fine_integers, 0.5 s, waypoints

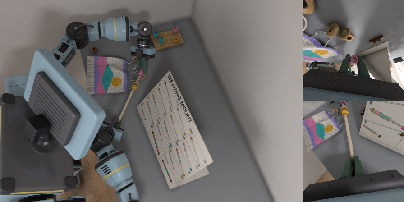R 397 144 48, 39 59 -71, 84 -54 1, 9. L 551 384 73, -17 -69 -70, 77 -54 34, 23. Base. Camera 407 -418 1440, 11 42 -90, 98 -18 3
39680,14355,4787,-22864,-12580,-9556,932,55074,38446,7346,22335,9856,-6299,2311,0,0,0

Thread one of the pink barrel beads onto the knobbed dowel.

39691,14353,4789,-22861,-12575,-9566,0,53085,35244,7272,22316,9859,-6319,22,20,-4,-4
